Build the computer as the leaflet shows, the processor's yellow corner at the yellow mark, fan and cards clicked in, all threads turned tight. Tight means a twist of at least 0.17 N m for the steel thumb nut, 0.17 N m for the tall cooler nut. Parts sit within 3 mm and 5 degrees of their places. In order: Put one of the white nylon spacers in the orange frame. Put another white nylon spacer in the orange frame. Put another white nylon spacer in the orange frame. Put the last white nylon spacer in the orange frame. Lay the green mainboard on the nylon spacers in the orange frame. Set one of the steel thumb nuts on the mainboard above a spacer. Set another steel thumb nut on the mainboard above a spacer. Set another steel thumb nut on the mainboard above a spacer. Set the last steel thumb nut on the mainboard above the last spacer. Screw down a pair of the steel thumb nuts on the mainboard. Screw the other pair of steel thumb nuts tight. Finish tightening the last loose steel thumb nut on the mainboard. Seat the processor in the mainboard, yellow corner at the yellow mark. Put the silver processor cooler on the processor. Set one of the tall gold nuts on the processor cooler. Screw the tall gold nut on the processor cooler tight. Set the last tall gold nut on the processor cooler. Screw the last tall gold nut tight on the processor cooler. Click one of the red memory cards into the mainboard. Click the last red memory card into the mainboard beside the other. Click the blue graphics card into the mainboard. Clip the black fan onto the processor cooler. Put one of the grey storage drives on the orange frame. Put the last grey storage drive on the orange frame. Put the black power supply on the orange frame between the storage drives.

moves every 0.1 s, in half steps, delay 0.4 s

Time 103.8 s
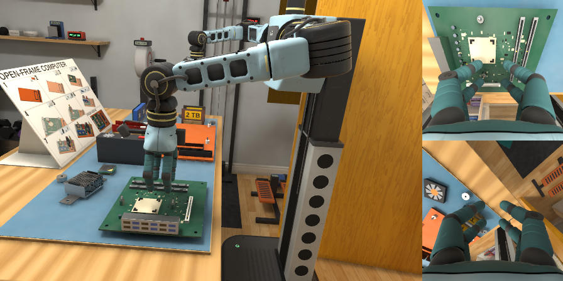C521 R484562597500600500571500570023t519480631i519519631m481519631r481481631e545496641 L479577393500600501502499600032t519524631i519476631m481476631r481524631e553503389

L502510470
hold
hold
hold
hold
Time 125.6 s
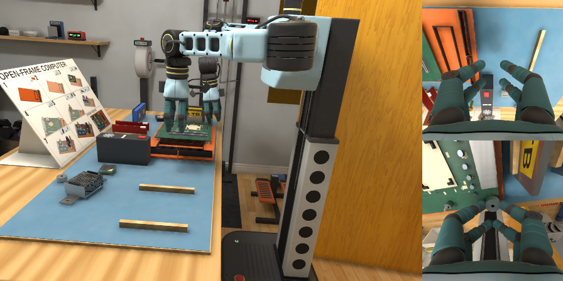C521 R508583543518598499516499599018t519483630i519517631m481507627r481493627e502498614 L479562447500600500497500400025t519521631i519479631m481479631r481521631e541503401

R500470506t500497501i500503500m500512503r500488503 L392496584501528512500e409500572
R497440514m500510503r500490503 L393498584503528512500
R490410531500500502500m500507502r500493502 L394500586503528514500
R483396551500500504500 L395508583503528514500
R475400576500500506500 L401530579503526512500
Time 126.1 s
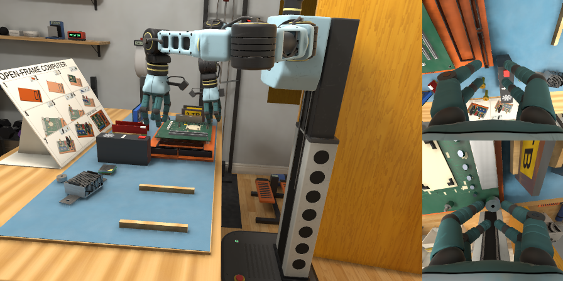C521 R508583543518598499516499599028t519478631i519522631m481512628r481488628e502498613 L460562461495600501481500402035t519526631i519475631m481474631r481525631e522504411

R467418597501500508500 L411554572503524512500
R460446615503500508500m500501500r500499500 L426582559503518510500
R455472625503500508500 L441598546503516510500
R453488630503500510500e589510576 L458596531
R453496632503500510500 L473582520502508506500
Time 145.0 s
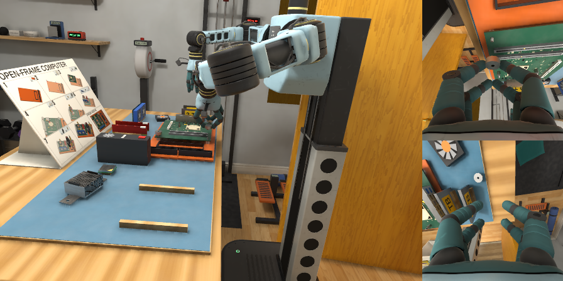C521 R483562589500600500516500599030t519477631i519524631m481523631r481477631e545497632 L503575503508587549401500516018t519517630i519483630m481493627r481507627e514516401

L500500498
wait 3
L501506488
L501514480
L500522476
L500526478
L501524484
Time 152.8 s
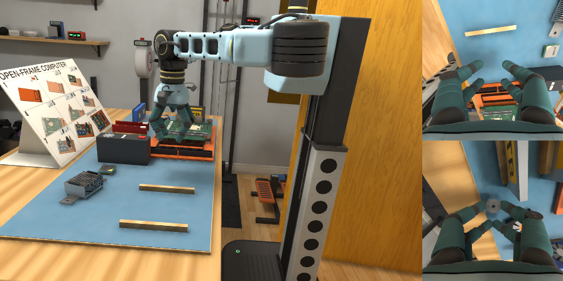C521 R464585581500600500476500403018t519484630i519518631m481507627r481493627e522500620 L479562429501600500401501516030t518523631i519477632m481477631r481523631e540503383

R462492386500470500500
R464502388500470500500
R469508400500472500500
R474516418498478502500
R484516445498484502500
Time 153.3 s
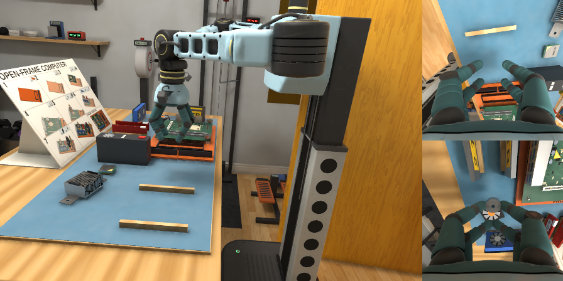C521 R457574563500600501493501400018t519484631i519518631m481507628r481493628e514496612 L479562429501600500401501516030t518523631i519477632m481477631r481523631e540503383

R492512470
hold
hold
hold
hold
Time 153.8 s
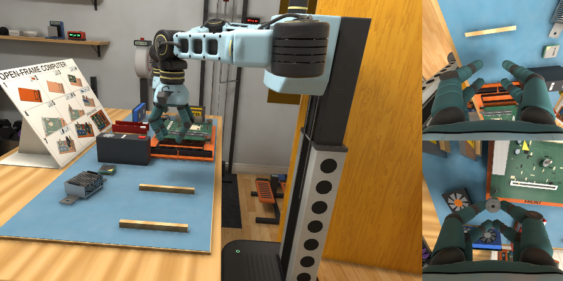C521 R452576546501600501509501400018t519484631i519518631m481507628r481493628e504498597 L479562428501600500401501516030t518523631i519477632m481477631r481523631e541503383

hold
hold
R502498504
L502498502
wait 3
R508508501
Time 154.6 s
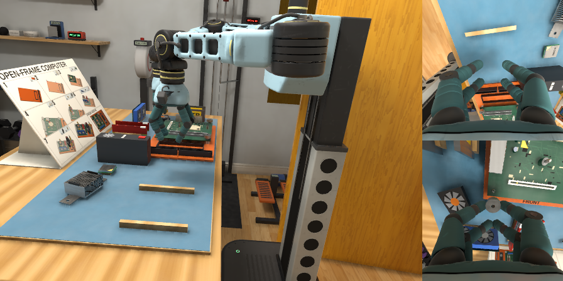C521 R451577544500600500510500401018t519484631i519518631m481507628r481493628e503499596 L479562428501600500401501516030t518523631i519477632m481477631r481523631e541503383

R516516501498500500500
R520524503496500498500
R520526503e502504504
R514524503e500504500
R508518501
R504514502
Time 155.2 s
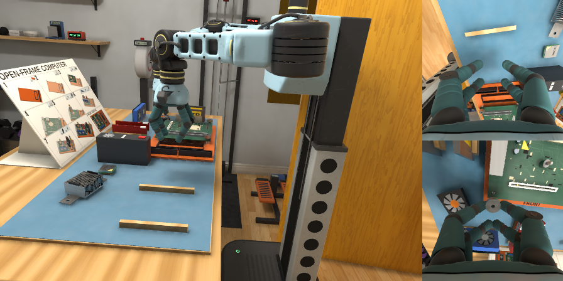C521 R452578544500600500510500401018t519484631i519518631m481507628r481493628e503499596 L479562428501600500401501516030t518523631i519477632m481477631r481523631e541503383

R502512502
R502510502
R502508502
hold
R502502502
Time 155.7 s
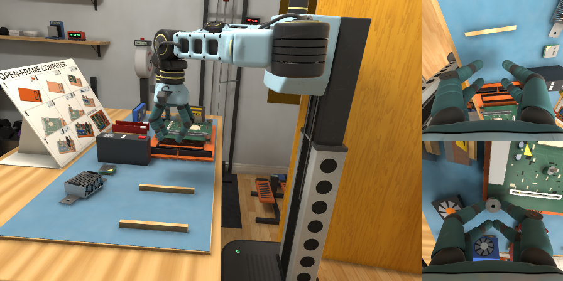C521 R454583545501600499510499401018t519484631i519518631m481507628r481493628e504500597 L479562428501600500401501516030t518523631i519477632m481477631r481523631e541503383

R502500502
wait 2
Rt500504499i500492497m500499499r500501499 L510504531502484500500
Rt500499500i500501500m500499500r500500499 L518510561504468502500e476498508
Rt500498500i500502500m500502500r500498500 L529518596508448501500
Rt500496500i500504500m500504501r500496501 L534522618510436501500
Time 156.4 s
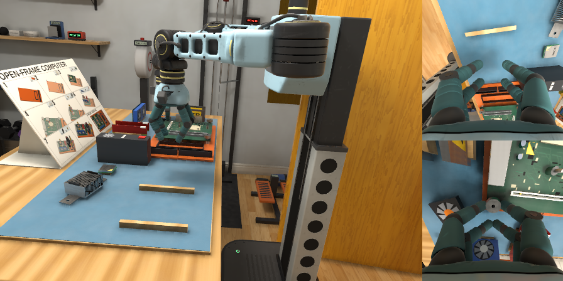C521 R454585544501600499510498401018t519484630i519518631m481507628r481493628e503501597 L479562428501600500401501516030t518523631i519477632m481477631r481523631e541503383

Rt500494500i500506500m500511502r500490502 L539524630512428501500
R502494502m500512502r500488502 L541526635514426503500
R504474500500498500500i500501500m500511502r500489502 L541526635514424505500
R504454498500490500500m500508502r500492502 L542526637512424505500
R504458498500468500500 L542526637513424507500e414524564
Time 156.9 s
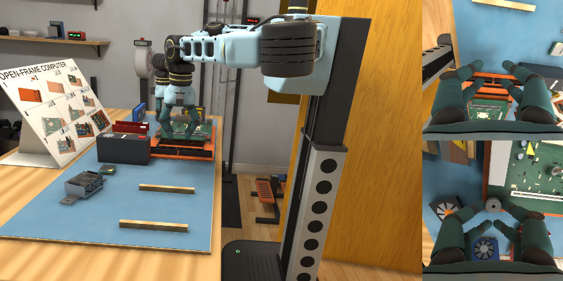C521 R454585545501600499510499401025t519481631i519522631m481509628r481491628e503501597 L483565444499600504401500486030t518523631i519477632m481477631r481523631e536504384

R504474498500446500500 L544526637513424507500e411534578
R502488498500428498500 L542526637511424509500e408540595
R502494498500420498500m500501500r500499500 L541526631511428509500e413544610
R502496500502418498500 L534528610509440509500e431542605
R504498500502418500500 L528528582507456508500e454538585
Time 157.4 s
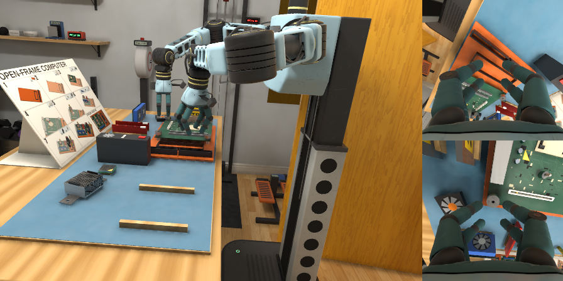C521 R455579544501600499516499401031t519476631i519524631m481522631r481478631e504498598 L490571469492599509419499441030t518523631i519477632m481477631r481523631e521508393

R506498498502418500500 L517520549504474504500
R506496496502416500500 L512512523
R504496496502416500500
R502496496502416500500
R502498498502418500500
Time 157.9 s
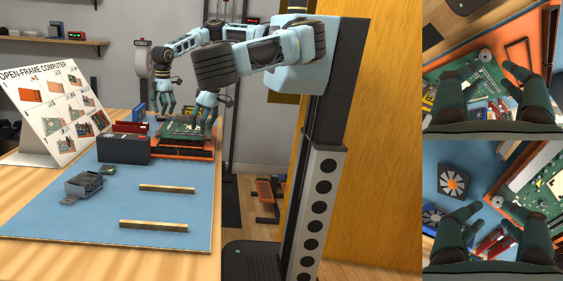C521 R454578544502600500565498424031t519476631i519524631m481523631r481477631e503498597 L497576494482598508455499411030t518523631i519477632m481477631r481523631e505516413

R504498498502418500500
R504498498502418500500
R504496498502418500500 L502498500
R504496498502418502500
R504498498502418502500
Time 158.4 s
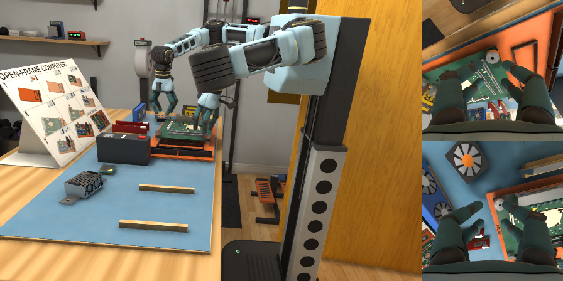C521 R455578544502600503598499480031t519476631i519524631m481523631r481477631e503499596 L498578497481598508460500408030t518523631i519477632m481477631r481523631e504518416

R504498498500416502500
R504498498500416502500e500492500
R504498498500418502500
R504496498502418502500
R504496496502418502500
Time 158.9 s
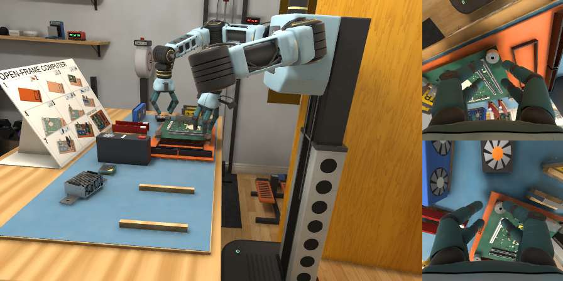C521 R455577543499600505592499539031t519476631i519524631m481523631r481477631e503499596 L498578497481598508460500408030t518523631i519477632m481477631r481523631e504518416

R504498498502418502500
R504498498500418502500
R504498498500416500500
R504498498500416500500
R504498498500416502500
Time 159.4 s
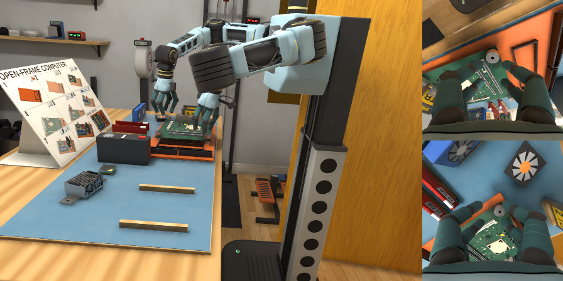C521 R455577543496600504559499581031t519476631i519524631m481523631r481477631e504498597 L498578497481598508460500408030t518523631i519477632m481477631r481523631e504518416

R504498498498418502500
R504498498498418502500
R504498500498418502500
R504498500498418502500
R502498498498418502500
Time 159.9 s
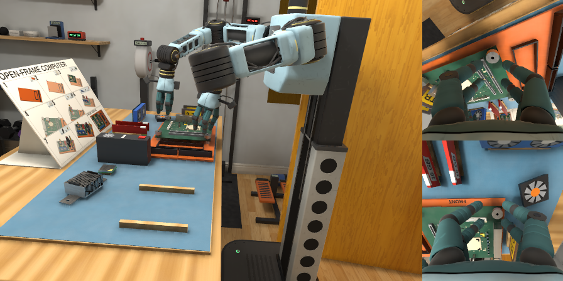C521 R456577542493600501497499600031t519476631i519524631m481523631r481477631e505498599 L498578497481598508460500408030t518523631i519477632m481477631r481523631e504518416

R502500498498422502500
R502506498500436500500
R504510498500452500500
R504510498500472500500e498498494
Re498496496
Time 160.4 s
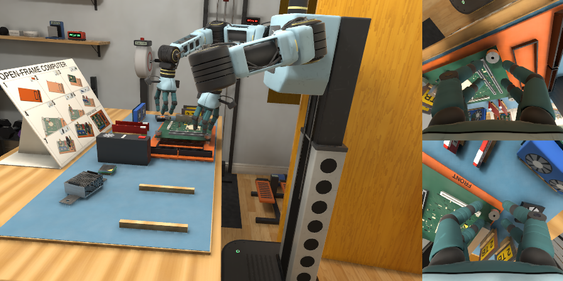C521 R456577542493600495441500581031t519476631i519524631m481523631r481477631e506499601 L498578497481598508460500408030t518523631i519477632m481477631r481523631e504518416

hold
hold
hold
hold
hold
